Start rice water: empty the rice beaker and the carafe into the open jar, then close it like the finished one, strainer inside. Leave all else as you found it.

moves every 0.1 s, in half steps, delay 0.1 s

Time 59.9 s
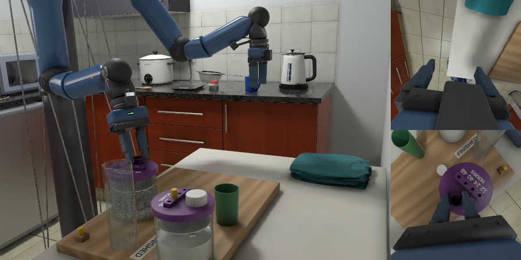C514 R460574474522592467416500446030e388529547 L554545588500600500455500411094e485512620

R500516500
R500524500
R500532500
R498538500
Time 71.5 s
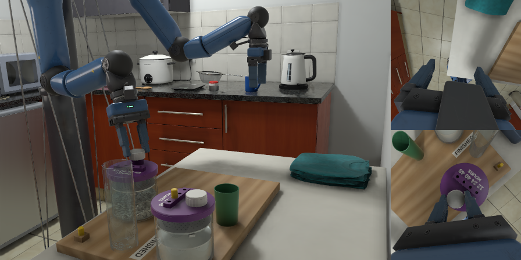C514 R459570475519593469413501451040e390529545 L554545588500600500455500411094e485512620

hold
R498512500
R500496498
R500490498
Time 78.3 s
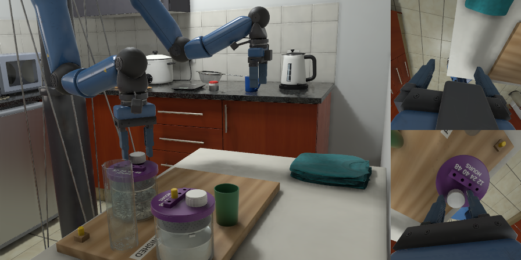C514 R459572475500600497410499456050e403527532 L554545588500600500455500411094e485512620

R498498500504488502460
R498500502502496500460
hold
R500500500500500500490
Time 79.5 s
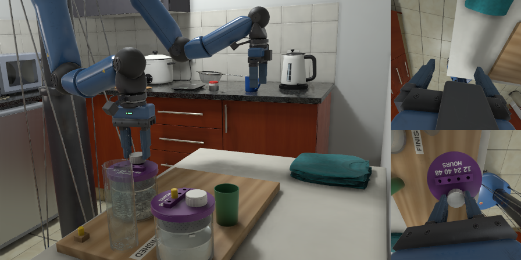C514 R459572475500600500407500537039e404526531 L554545588500600500455500411094e485512620

R502500500500618500500
R502500500500618500500
R502500500500618500500
R502500498500618500500
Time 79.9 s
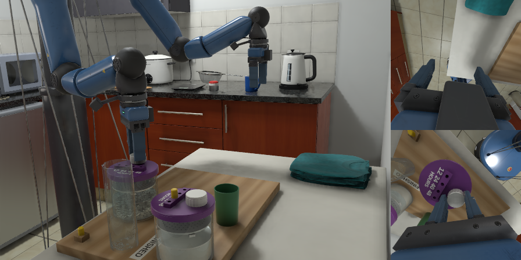C514 R459572476500600500470500595039e404527531 L554545588500600500455500411094e485512620

R500500498500620500500
R500500498500620500500
R500500498500618500500
R500500496500618500500
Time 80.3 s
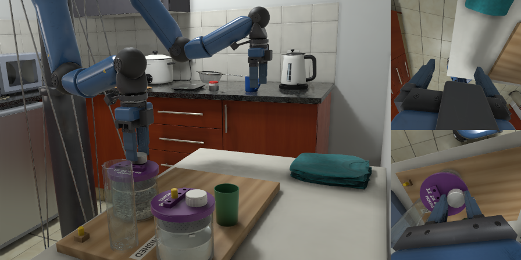C514 R460572476500600500546500589039e404526531 L554545588500600500455500411094e485512620

R498500496500618500500
R498502496500618500500
R498502496498618500500
R498502496498618502500
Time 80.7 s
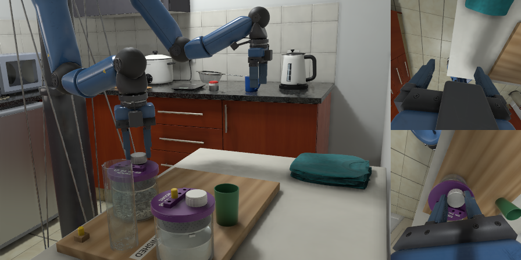C514 R460572476501600501598499520039e404526531 L554545588500600500455500411094e485512620

R496502497500618502500
R496502497500620500500
R496502497498618500500
R496502497500618502500
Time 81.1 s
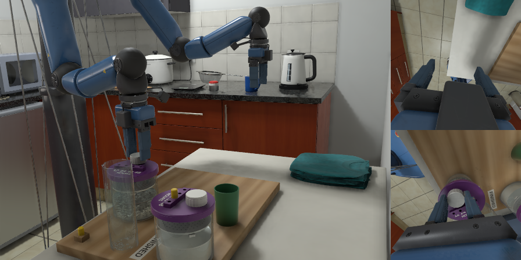C514 R460572476501600500569500428039e404526531 L554545588500600500455500411094e485512620

R496502497500618502500
R496502497498618502500
R496502498498618502500
R496502498500610500500
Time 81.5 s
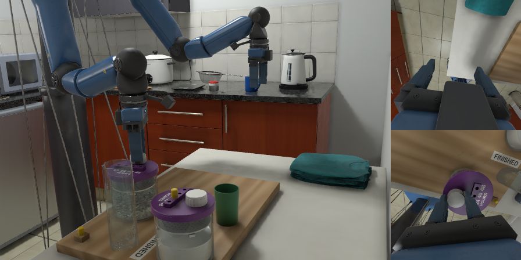C514 R460572476500600500488500401039e404526531 L554545588500600500455500411094e485512620

R496500498500570500500
hold
R496500498500504502500
hold
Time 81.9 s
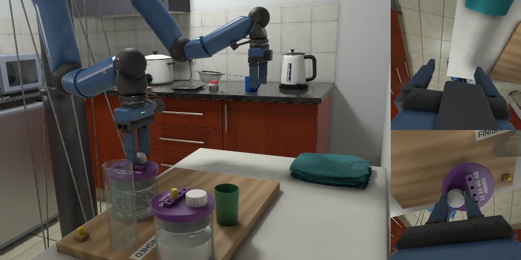C514 R460572475501600500448501415039e404526531 L554545588500600500455500411094e485512620

hold
R496500498498500500510
hold
hold
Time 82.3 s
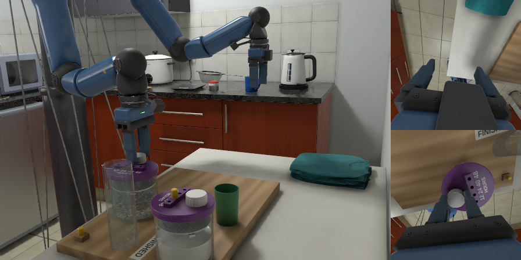C514 R460572476501600500448500415039e404527531 L554545588500600500455500411094e485512620

hold
hold
hold
R500500500500496500500
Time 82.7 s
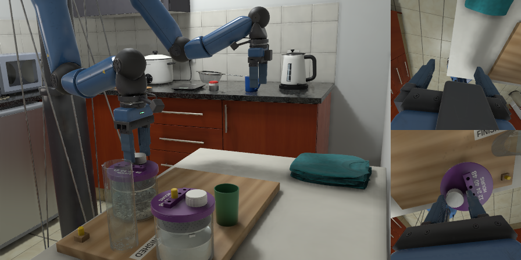C514 R459572475500600500447500415049e404527531 L554545588500600500455500411094e485512620

R500500500500458500500
R500500500500412500500
R500500502500388500500
R500498500500384500500
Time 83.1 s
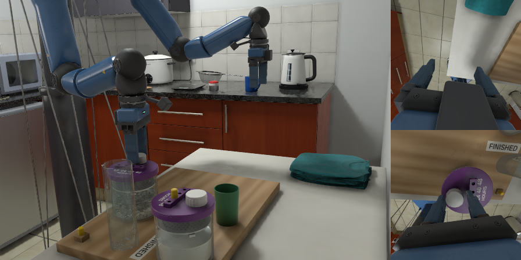C514 R459573475500600500488500401049e404527531 L554545588500600500455500411094e485512620

R498498500500382500500
R498500500500382500500
R500500500500382500500
R500500500500382500500
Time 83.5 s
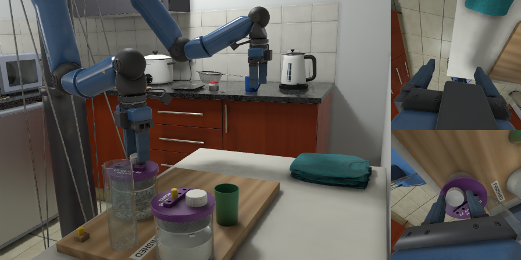C514 R459573475500600500570500429049e404527531 L554545588500600500455500411094e485512620

R500500500500382500500
R500500500500380500500
R500498500500382500500
R500498500500382500500
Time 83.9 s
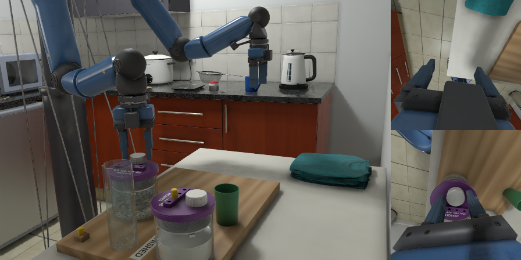C514 R459573475500600500599500510049e404526531 L554545588500600500455500411094e485512620

R500500500500382500500
R500500500500382500500
R500500500500380500500
R498500500500382500500
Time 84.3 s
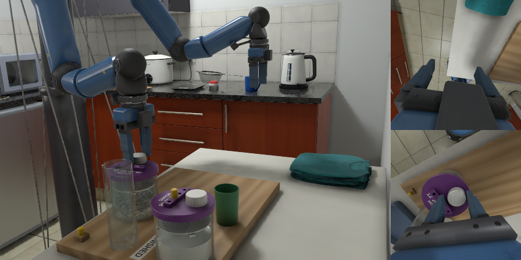C514 R459572475500600500554500584049e404526531 L554545588500600500455500411094e485512620

R498498500498382500500
R500498502498382500500
R500500502500382500500
R500500500500382500500
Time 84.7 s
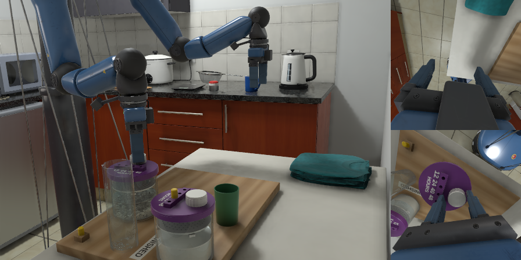C514 R459572475500600500468500595049e404527531 L554545588500600500455500411094e485512620

R500500500500382500500
R500500500500382500500
R500500500500382500500
R500498500500382500500
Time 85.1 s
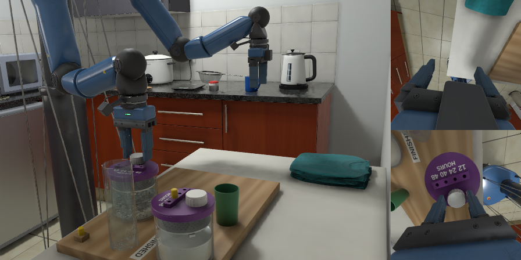C514 R459573475500600500406500535049e404526531 L554545588500600500455500411094e485512620

R498498500500382500500
R498500500500384500460
R500500500500422500460
R500500500500468500460
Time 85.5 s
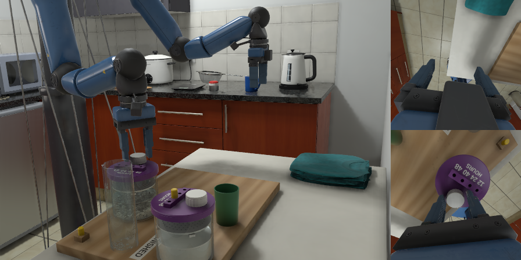C514 R459573475500600500412500453049e404526531 L554545588500600500455500411094e485512620

hold
hold
R498500500500502500490
R498498500500504500490
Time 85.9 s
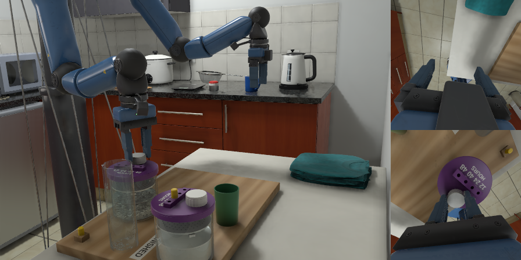C514 R460573476500600500415500447039e404526531 L554545588500600500455500411094e485512620

R498498498500540500490
R498500498500588500500
R498500500500612500500
R498500500500618500500
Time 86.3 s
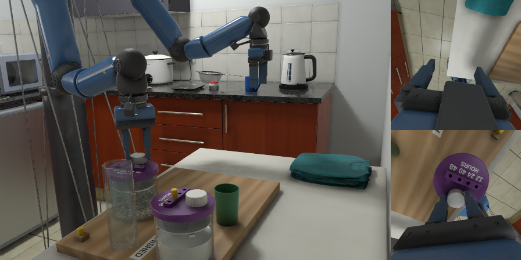C514 R459573475500600500401500487039e404526531 L554545588500600500455500411094e485512620

R500500500500620500500
R500500500500618500500
R502500498500618500500
R502500498500618500500
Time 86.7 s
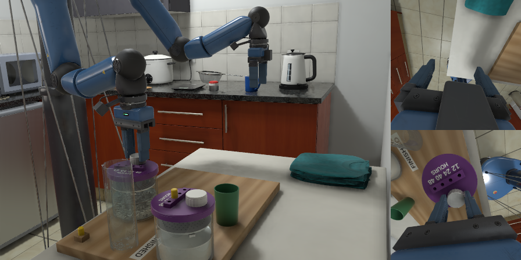C514 R459573476500600500428500569039e403527531 L554545588500600500455500411094e485512620

R502500498500618500500
R500500498500618500500
R500500498500620500500
R498500498500620500500
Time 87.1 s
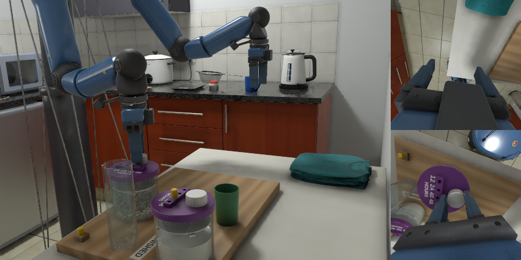C514 R460573476500600500509500600039e404527531 L554545588500600500455500411094e485512620

R498500498500618500500
R498500496500618500500
R498502496500618502500
R498502496500618502500
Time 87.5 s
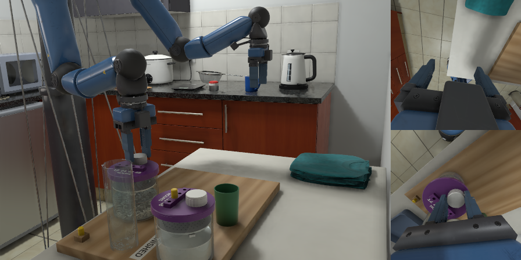C514 R460573476501600501583499555039e404527531 L554545588500600500455500411094e485512620

R498504496498618500500
R496504497498620500500
R496504497500620502500
R496506497500618502500
